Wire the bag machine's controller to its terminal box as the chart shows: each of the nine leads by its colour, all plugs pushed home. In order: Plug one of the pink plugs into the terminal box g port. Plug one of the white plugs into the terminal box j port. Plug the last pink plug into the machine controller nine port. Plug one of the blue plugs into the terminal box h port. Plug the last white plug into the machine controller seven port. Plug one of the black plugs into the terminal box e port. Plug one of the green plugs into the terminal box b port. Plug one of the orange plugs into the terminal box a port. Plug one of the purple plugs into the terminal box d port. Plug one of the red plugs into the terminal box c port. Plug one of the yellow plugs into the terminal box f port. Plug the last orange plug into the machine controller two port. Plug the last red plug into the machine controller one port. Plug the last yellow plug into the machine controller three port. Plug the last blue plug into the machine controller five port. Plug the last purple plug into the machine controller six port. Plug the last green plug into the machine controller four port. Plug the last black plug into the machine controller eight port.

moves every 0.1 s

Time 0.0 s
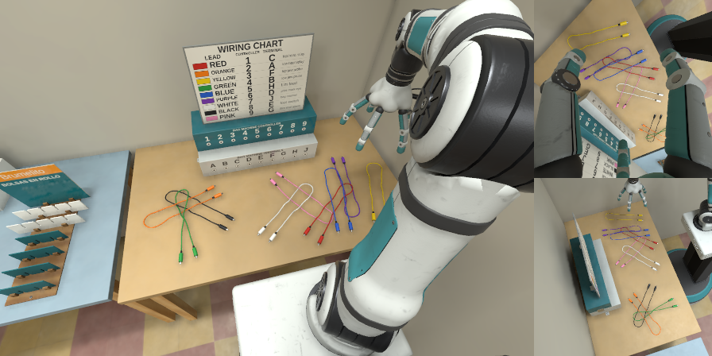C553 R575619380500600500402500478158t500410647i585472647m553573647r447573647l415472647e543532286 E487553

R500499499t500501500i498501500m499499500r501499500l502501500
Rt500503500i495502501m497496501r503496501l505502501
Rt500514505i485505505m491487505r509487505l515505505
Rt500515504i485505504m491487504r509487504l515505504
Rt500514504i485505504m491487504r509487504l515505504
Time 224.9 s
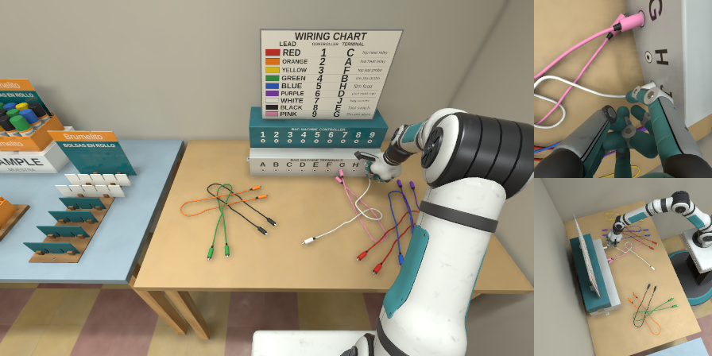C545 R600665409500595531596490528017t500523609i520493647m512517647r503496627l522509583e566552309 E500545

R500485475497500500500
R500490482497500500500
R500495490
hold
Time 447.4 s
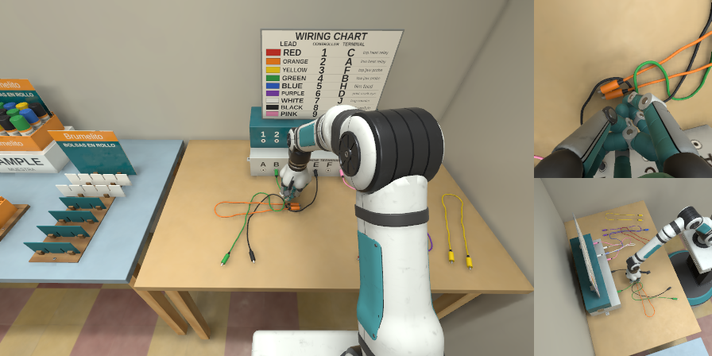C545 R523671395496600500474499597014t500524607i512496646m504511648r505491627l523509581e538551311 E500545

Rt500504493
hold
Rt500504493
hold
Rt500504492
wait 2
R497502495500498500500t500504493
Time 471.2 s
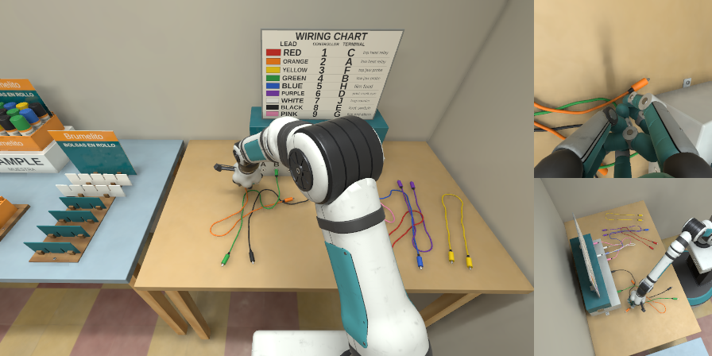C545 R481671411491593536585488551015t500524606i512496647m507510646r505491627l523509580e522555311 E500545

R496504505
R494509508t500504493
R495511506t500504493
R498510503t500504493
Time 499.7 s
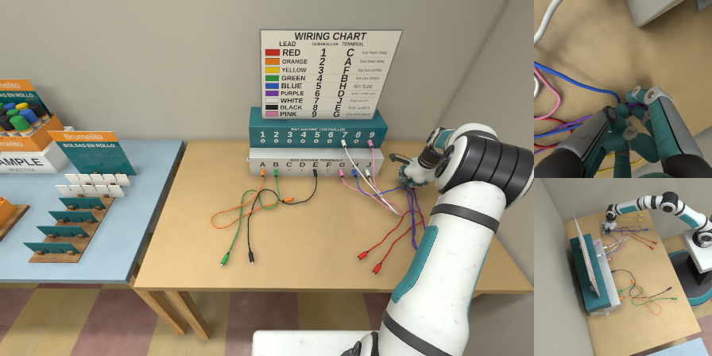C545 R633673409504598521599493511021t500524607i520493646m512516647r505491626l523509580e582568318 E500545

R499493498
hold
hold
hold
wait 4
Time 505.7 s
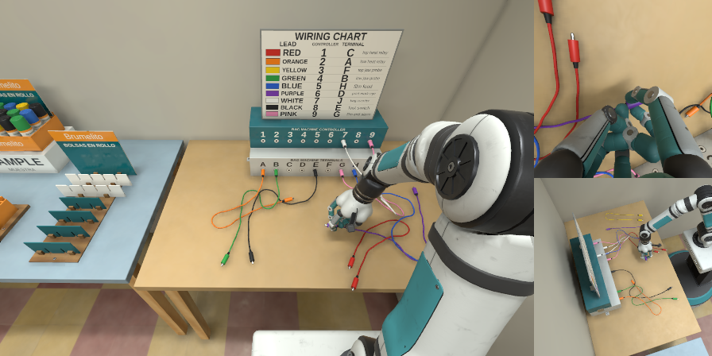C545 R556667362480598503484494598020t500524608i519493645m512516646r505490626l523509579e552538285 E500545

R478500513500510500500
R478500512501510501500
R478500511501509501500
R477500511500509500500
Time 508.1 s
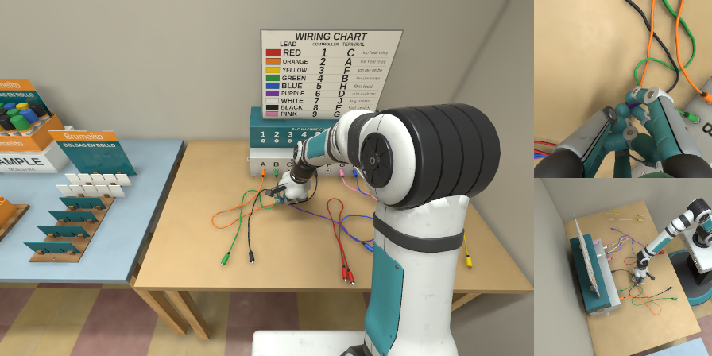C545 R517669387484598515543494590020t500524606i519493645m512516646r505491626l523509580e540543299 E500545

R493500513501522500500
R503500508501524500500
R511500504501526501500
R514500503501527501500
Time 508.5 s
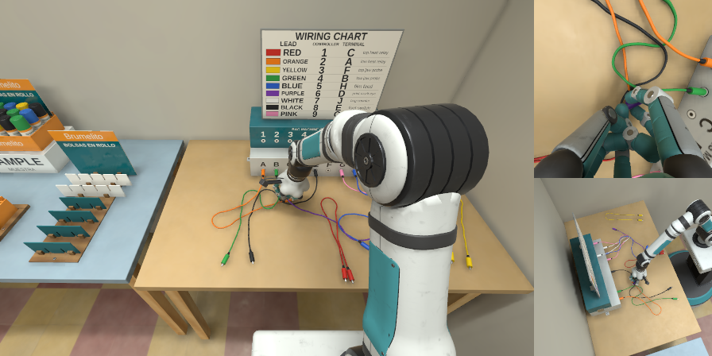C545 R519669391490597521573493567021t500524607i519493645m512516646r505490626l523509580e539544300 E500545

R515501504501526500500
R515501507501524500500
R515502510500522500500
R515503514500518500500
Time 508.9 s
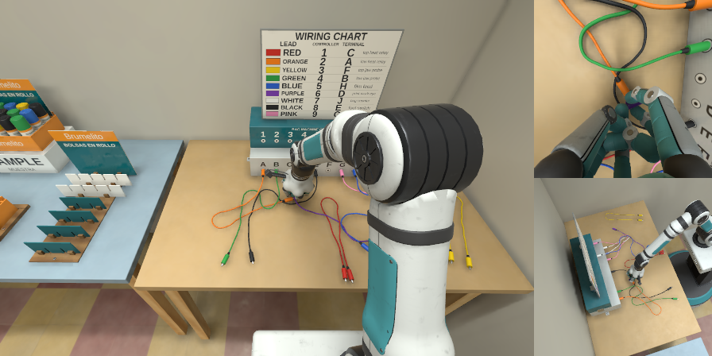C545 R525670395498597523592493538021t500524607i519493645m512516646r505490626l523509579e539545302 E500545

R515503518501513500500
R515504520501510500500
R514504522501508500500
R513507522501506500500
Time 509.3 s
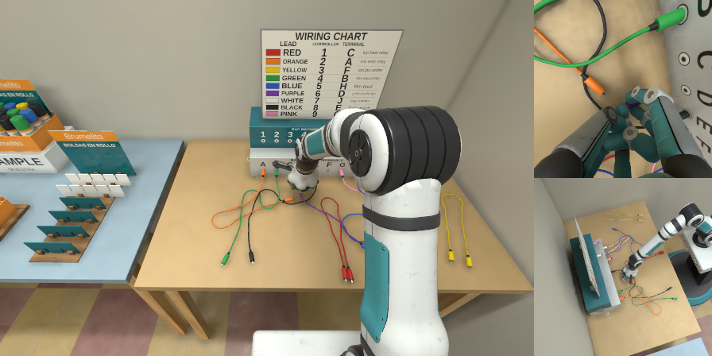C545 R532672405501597524597493524021t500524607i519493645m512516646r505491626l523509580e540549308 E500545

R511510519501505500500
R507512512
R504512504
R502507500
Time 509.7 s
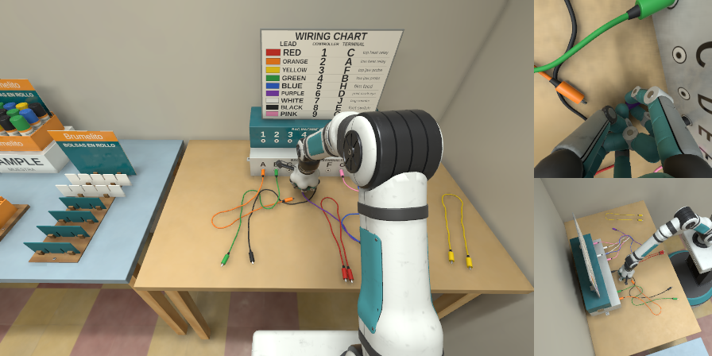C545 R534678409502597524598493521021t500524608i519493645m512516646r505490626l523509579e540553314 E500545

hold
R501500499
hold
Ri505498500m503504500
Ri506498499m504505499
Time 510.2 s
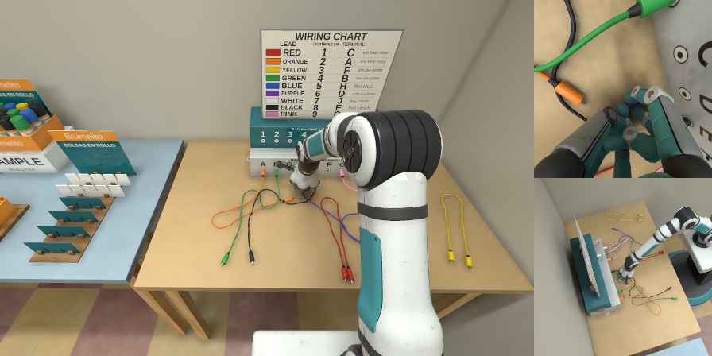C545 R534678409502597524598493521022t500524606i520492645m513517646r505491626l523509580e540554314 E500545

Ri506498499m504505499
Ri507499500m504506500
Ri501500501m501501500
Ri499501501m499499501
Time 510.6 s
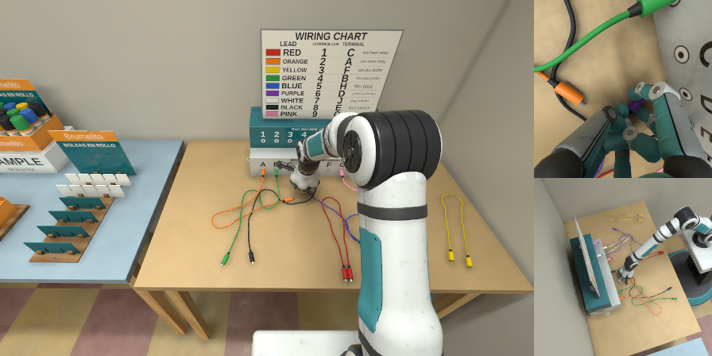C545 R534678409502597524598493521026t500524608i526490645m516522646r505490626l523509579e540554314 E500545

Ri497501501
hold
Ri497502501m498497500
Ri496503500m498496500
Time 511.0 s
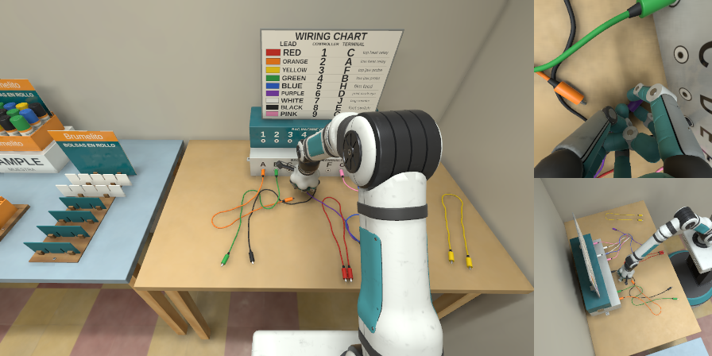C545 R534678409502597524598493521024t500524606i523491646m514521647r505491626l523509580e540554314 E500545

Ri496504500m497495500
Ri496504499m497494499
Ri498504499m498494498
Ri500503498m499494497
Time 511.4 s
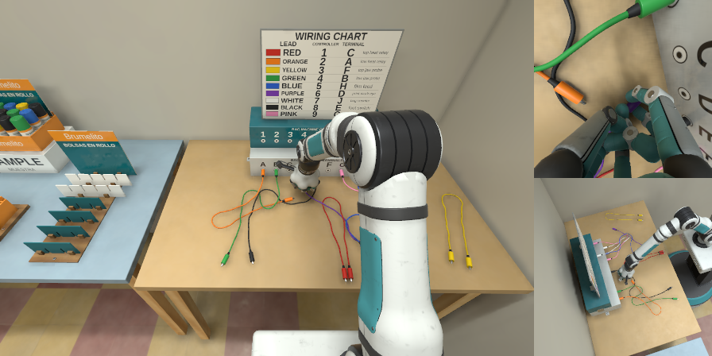C545 R534678409502597525598492521023t500524607i521492646m513519647r505491626l523509580e540554314 E500545

R500492499i503503498m500495497
R501480499i506502499m502497497
R505475496503497500500i506502499m504499498
R512479491508492500500m505500499
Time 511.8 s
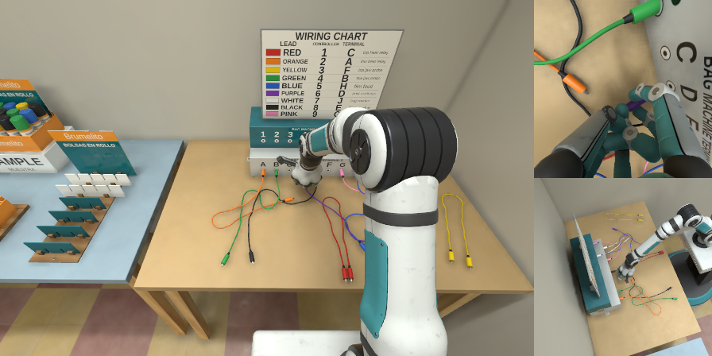C545 R535671408502596528597492524023t500524607i526492645m515518645r505490626l523509580e541551310 E500545

R516489489509490500500i501501500m504501500
R514498491508491500500i497501501m502502502
R509503495506494500500i493500501m499501502
hold
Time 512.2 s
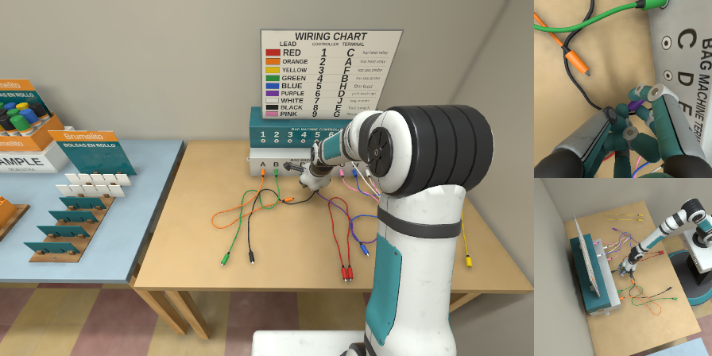C545 R540670406498593538593488534026t500524607i524492646m517521647r505491626l523509580e544546304 E500545

hold
Ri500500499m496497498
Ri494504500m495495500
Ri495505500
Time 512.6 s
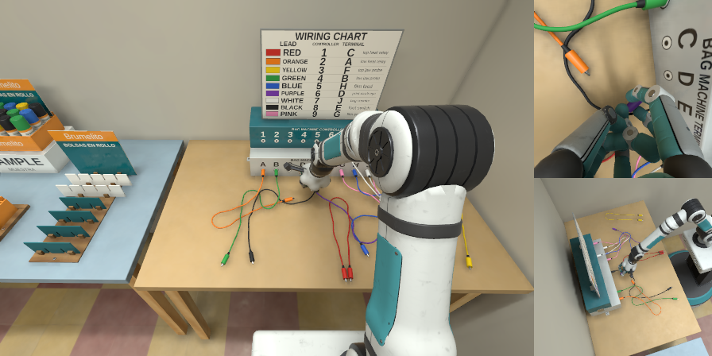C545 R540670406498593538593488534023t500524608i520492646m513520647r505490626l523509579e544546304 E500545

Rm498497501
Ri497504500m501497500
Rm502497500
hold
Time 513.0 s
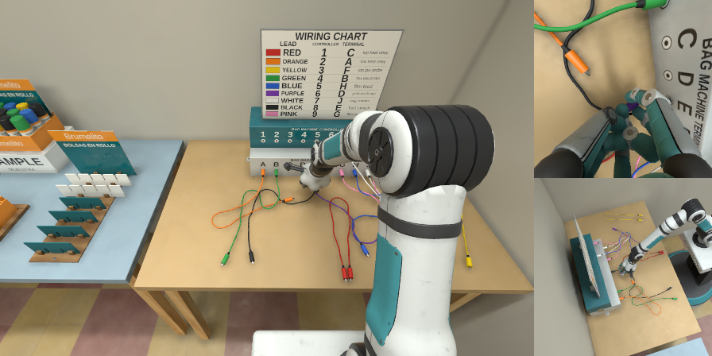C545 R540670406498593538593488534023t500524606i518493648m512520649r505491626l523509580e544546304 E500545

hold
hold
hold
hold
R495503503498500500500
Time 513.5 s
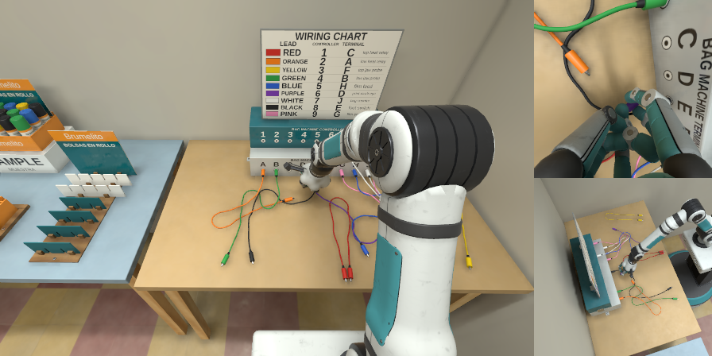C545 R540670406498593538593488534023t500524608i518493648m513520649r505490626l523509579e544546304 E500545

R489508507496500500500
R486511509495499500500
R487512508496499500500
R492512505498500500500
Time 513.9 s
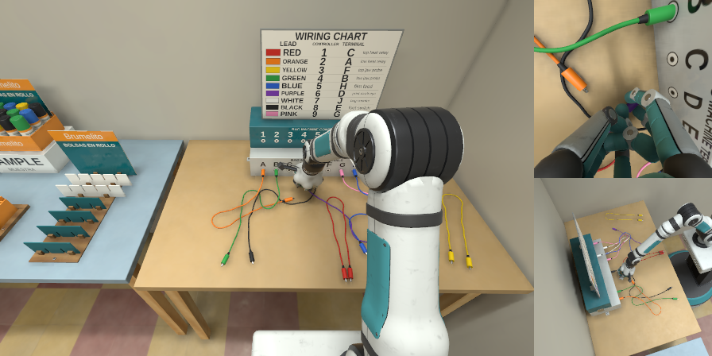C545 R534675409498595532593490535023t500524606i518493648m513520649r505491626l523509580e542551310 E500545

R498511501
R500506499
hold
hold
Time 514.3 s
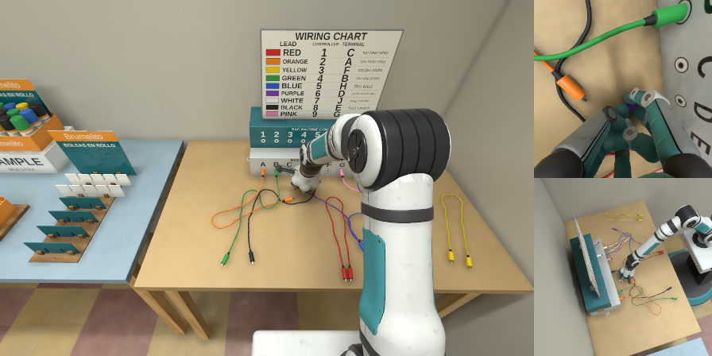C545 R533678410498595531593491535024t500524607i517494648m513520649r505490626l523509579e541552313 E500545

hold
Ri506498500m504506500
Rm504505499
Ri506498500m504505499
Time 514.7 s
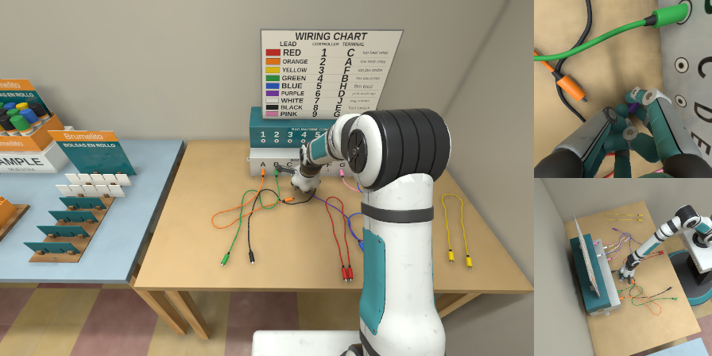C545 R533678410498595531593491535026t500524606i520493647m515524649r505491626l523509580e541552313 E500545

Ri506498499m503505500
Ri507498499m502502499
Ri507498500
Ri506499500
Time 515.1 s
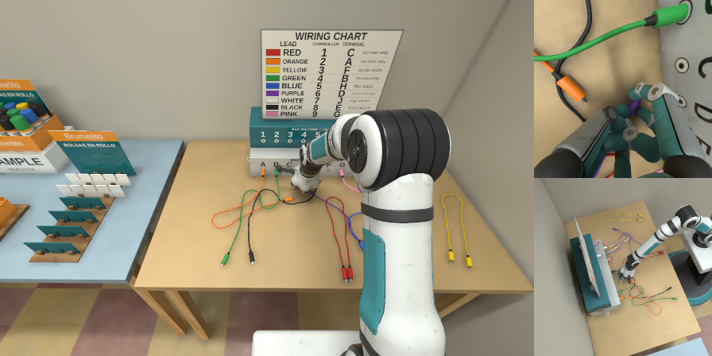C545 R533678410498595531593491535029t500524607i527490646m518527648r505491626l523509579e541552313 E500545

Rm501500499
hold
hold
hold
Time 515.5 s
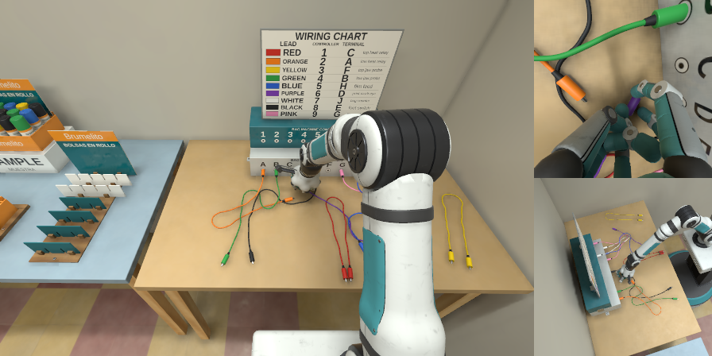C545 R533678410498595531593491535029t500524606i531490647m519527647r505491626l523509580e541552313 E500545

R501487499
R503476499500498500500
R510474498502490500500
R518480497503480500500
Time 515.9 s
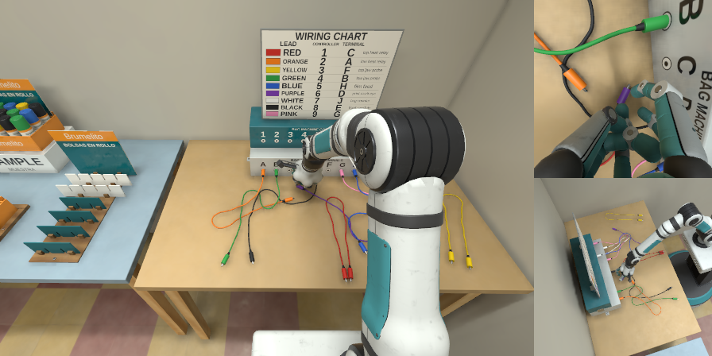C545 R535670410496595532591490541029t500524607i531490647m519527647r505491626l523509580e543549308 E500545

R523490497503476501500
R522499497503477501500
R517502498503482501500
R511501499502487501500
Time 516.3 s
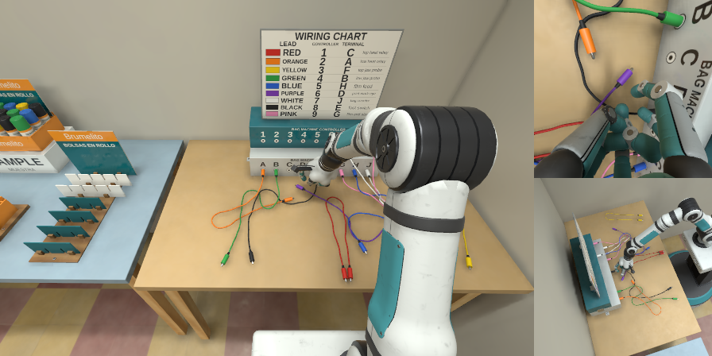C545 R543668409484593533573488567029t500524608i531490647m519527647r505490626l523509579e548548307 E500545

R506500499
R502500499500498500500
hold
hold
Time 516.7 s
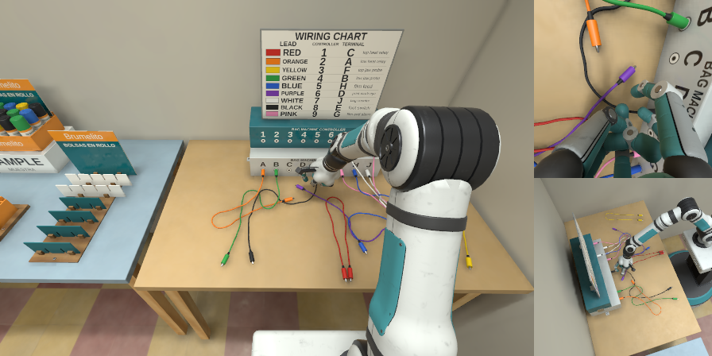C545 R544669409482593533569488572029t500524607i531490647m519527647r505491626l523509580e550548308 E500545

hold
R501499499i494502501m496495501
hold
Ri494502501m496494501
Ri494502501m496494500
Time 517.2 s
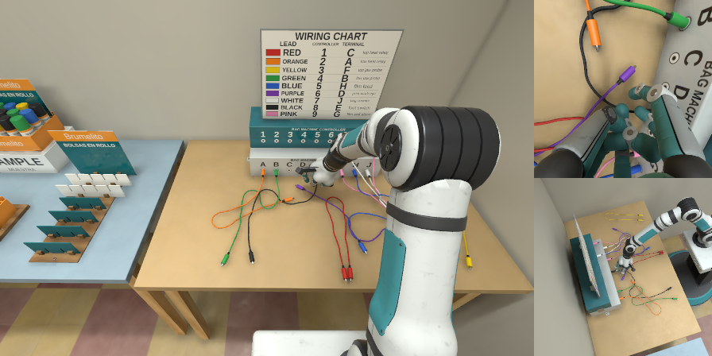C545 R544669409482593533569488572025t500524607i525492648m515522648r505490626l523509580e550548308 E500545

Ri494502500m496494500
Ri494502500m496494500
Ri494502500m496494500
Ri493502500m496494499
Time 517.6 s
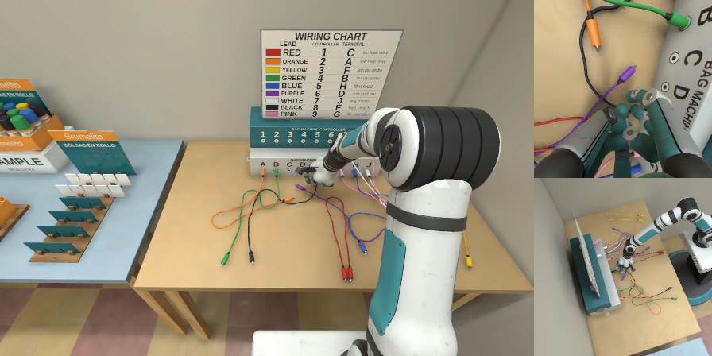C545 R544669409482593533569488572020t500524607i519494648m511515648r505491626l523509580e550548308 E500545

Ri492502499m496494498
Ri493502498
Rm498497499
Ri498501499
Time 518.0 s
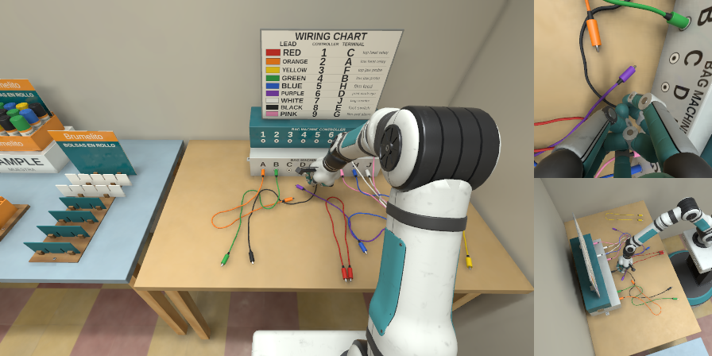C545 R544669409482593533569488572016t500524607i512496647m508510647r505491626l523509580e550548308 E500545

R500500499500499500500
R496503497500494500500t500503493r507493488
R492507496500488500500
R490511495500485500500
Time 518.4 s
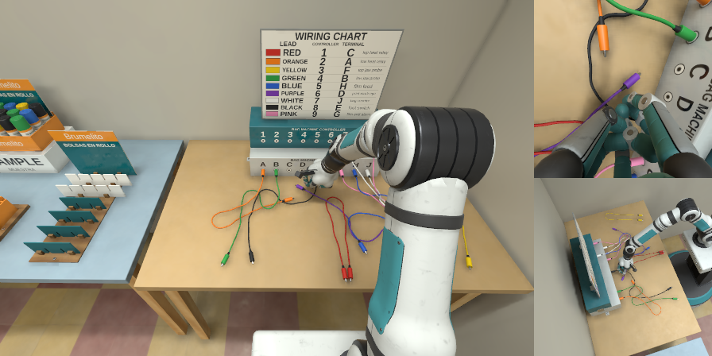C545 R542671408478593530560488579016t500524606i512496647m507510647r505491626l523509580e550549309 E500545

R490513495500485500500t500504494
R493512496500490501500t500504494
R497510499
R499507500
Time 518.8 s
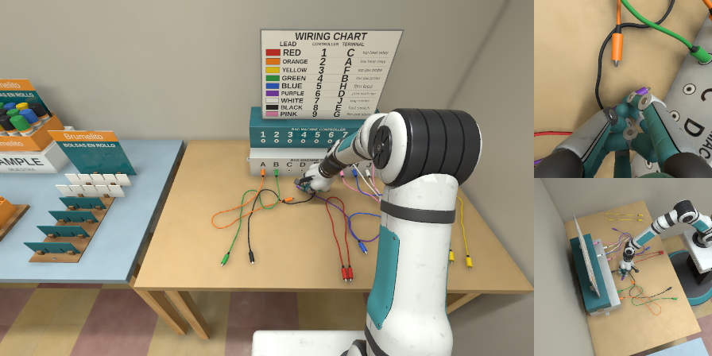C545 R539676407474593527550489586016t500524606i510497646m507510647r505491627l523509580e550552312 E500545

R499505500t500503493r507493488
R499505500t500503493i502499502
R499505500i505498504
R499506500i507497504
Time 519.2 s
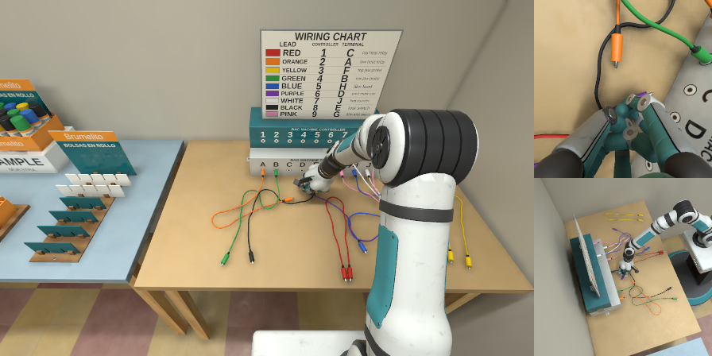C545 R538677408474592528550488586016t500524606i507498644m506511647r505491626l523509580e549552313 E500545

R499507500t500504494i509497505
Ri512496506
Ri513496506m502498500
Rt500503493i514495507m503497500
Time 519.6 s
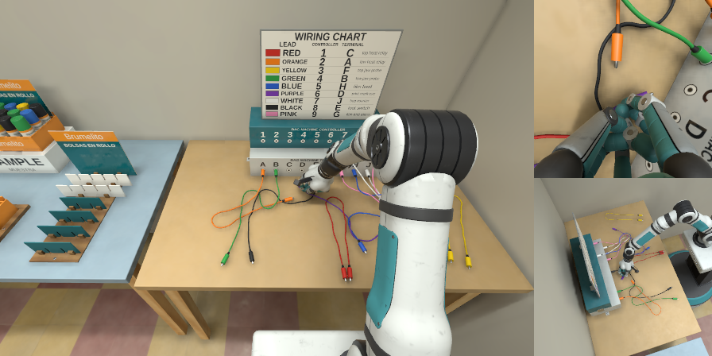C545 R538677408474592528550488586016t500524605i508497643m506511647r505491626l523509580e549553314 E500545

Rm504495500
Ri512496506m505495500
Rt500504494m505494500
R498503499i511497505
R498498499
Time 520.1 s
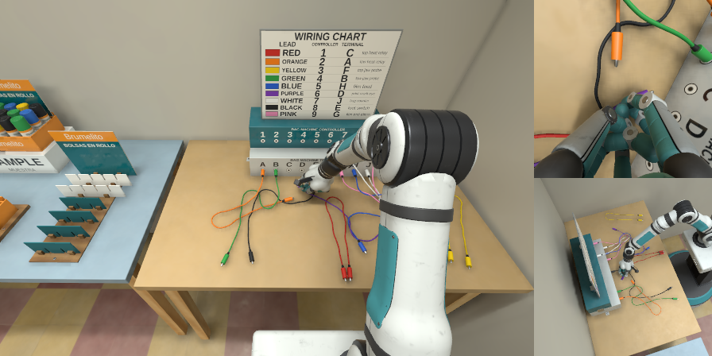C545 R539677408474592528550488586016t500524607i511496644m509509648r505491626l523509580e549552313 E500545

R499494500t500504493i499501502m498501499
R501491500t500503493i494504499
R502488499t500503493i494504499
R503486498i497502499
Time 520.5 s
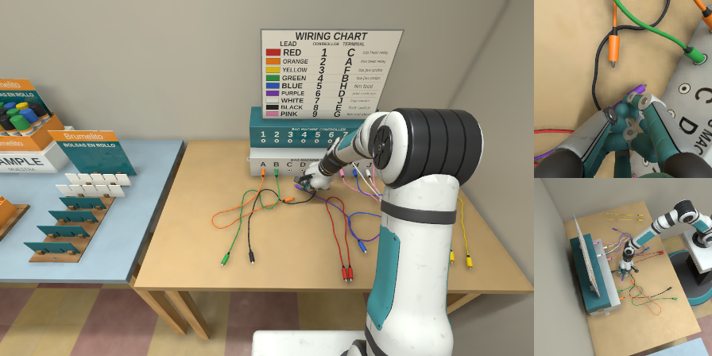C545 R539674407474593527550489586015t500524605i511496647m507510647r505491626l523509580e550551311 E500545

R503488498t500504494i501500500
R502492499
Rt500504494
hold
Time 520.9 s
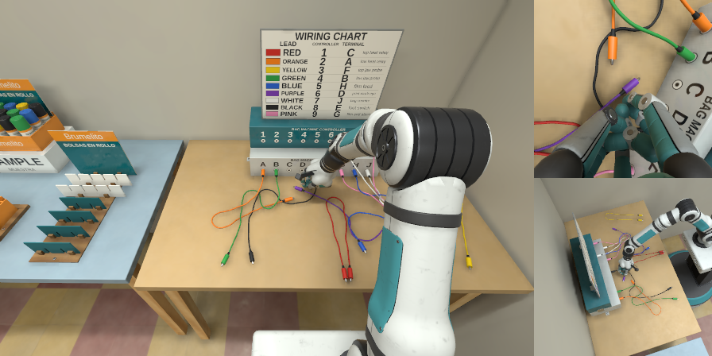C545 R539670407474593527550489586015t500524605i512496647m507510647r505491627l523509580e550550310 E500545

Rt500503493
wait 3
Rt500504494
hold
hold
R501502498500494500500t500503493
R501506497500488500500
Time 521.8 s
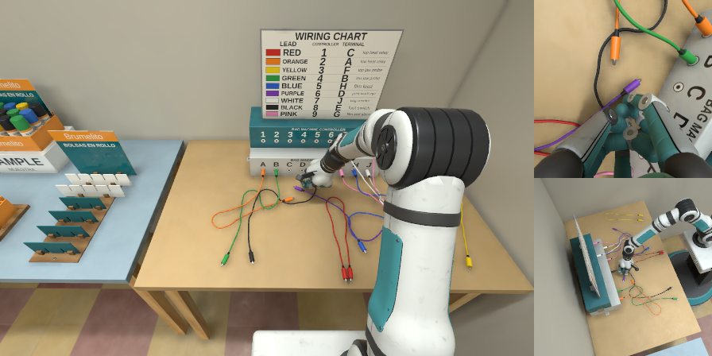C545 R539671407473593526545489589015t500524605i512496647m507510647r505491627l523509580e550550310 E500545

R501507496500488500500
R501505496501490500500t500504494
hold
R500500499500498500500t500504494
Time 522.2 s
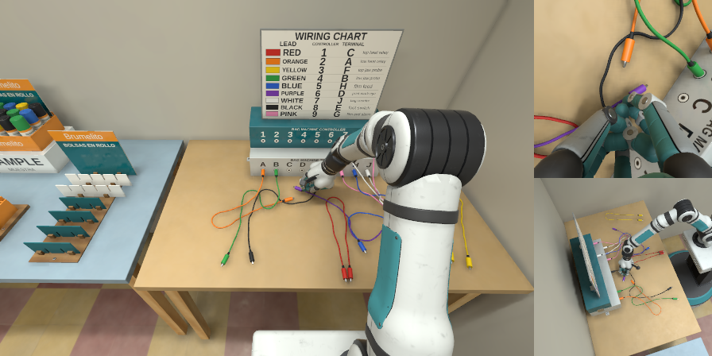C545 R539673406470593523534488593016t500524606i512496647m507510647r505491626l523509580e551552312 E500545

R500499499
Rt500503493
hold
hold
R500505500500499500500
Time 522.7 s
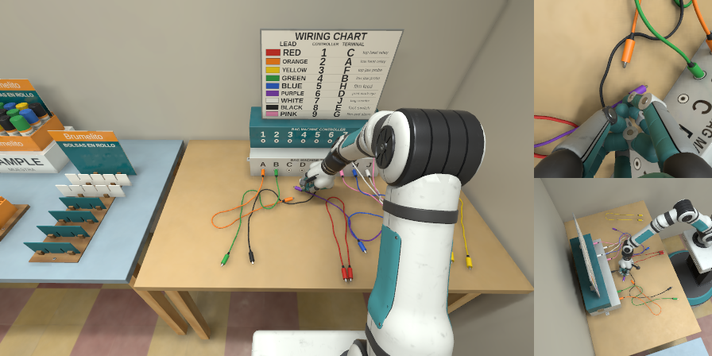C545 R539674406470593522533488594015t500524606i512496647m507510647r505491626l523509580e551552312 E500545

R498511501t500504494
R498510501500499500500
R498505500
R499503500t500503493
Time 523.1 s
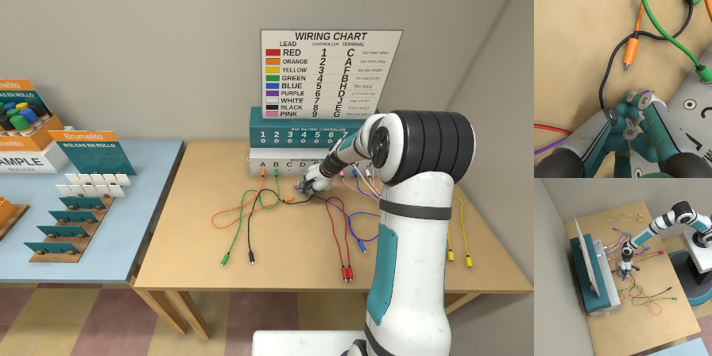C545 R538677406470593522532488594015t500524605i512496646m507510647r505491627l523509580e551554315 E500545

R499502500i500502501m501498500
R500503499
R500503499i500503501m502498500
Rt500504494i501503501
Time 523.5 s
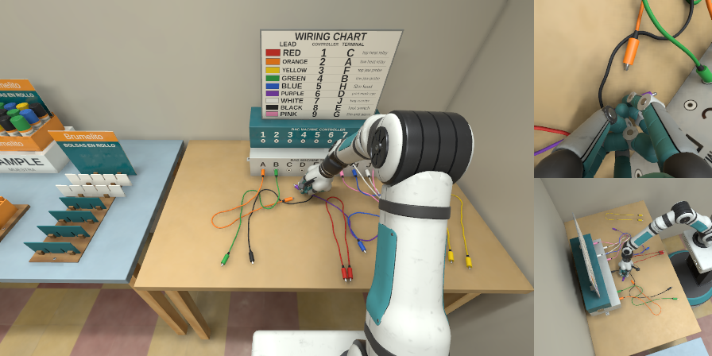C545 R538678407469593522532488594015t500524606i511496647m507510647r505491626l523509580e551554315 E500545

Rt500504494i501503500m503498500
Ri502504500m504497500
Rt500504493
Rt500503493i503504499m504497500
R500500499
R500497499t500504493i502505499
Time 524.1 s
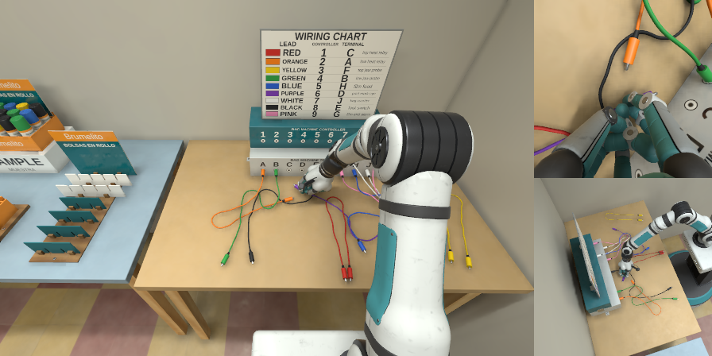C545 R538678407469593522532488594015t500524606i513496646m508509647r505491626l523509580e551554315 E500545

R500493499500502500500t500504494i500505499m502498500
R501489498500504500500t500504494i497506499m500498499
R503487498500506500500i494505499m498497498
R503487499500506500500t500503493m496497497
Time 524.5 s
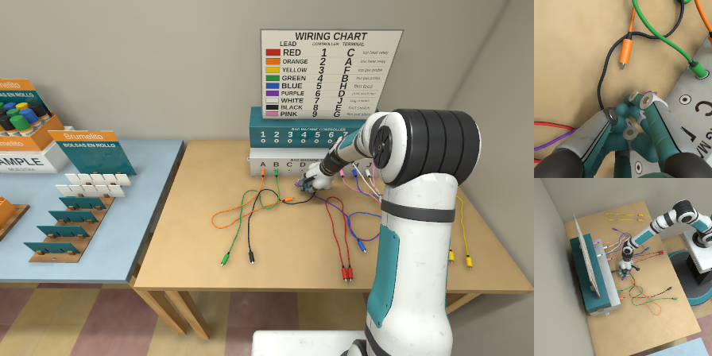C545 R538674406471593523537488592016t500524605i513497647m508511648r505491627l523509580e550552312 E500545

R503490499500505500500i493503498m496495497
R502493499i494502497m496493496
R501496499500501500500
hold
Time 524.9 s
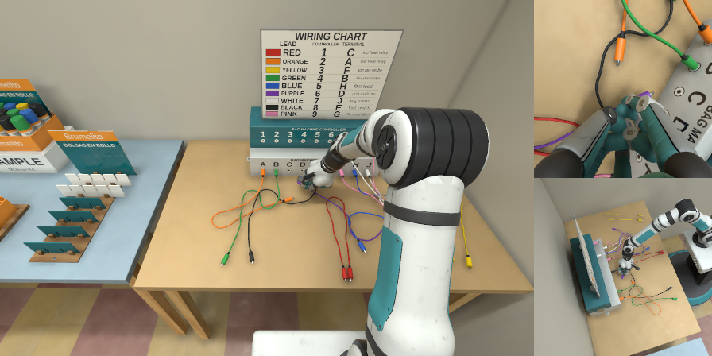C545 R539671406472593525541489590014t500524606i508496646m504510646r505491626l523509580e550551311 E500545

hold
hold
hold
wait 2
R502499501500506500500
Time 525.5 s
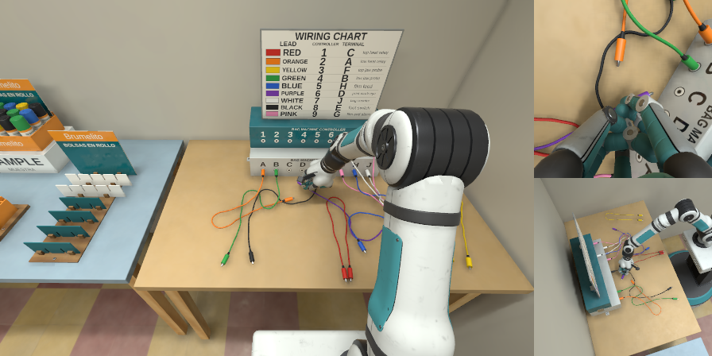C545 R539671406472593525543489590014t500524606i508496646m503510646r505491626l523509580e550551310 E500545

R502499503500513500500
R502498503500516500500
R502498503500517500500
R502498504500517499500
